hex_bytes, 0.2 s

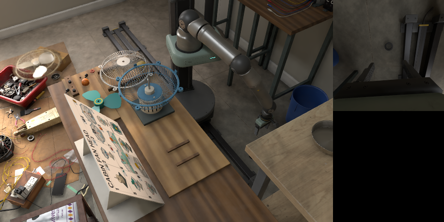R 536 1504 1120, 0 100 0, -84 0 -55, 80. Base. Camera 1797, -3 76 65, 100 4 0

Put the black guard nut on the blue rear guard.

8057FF8E1800800800450800800800
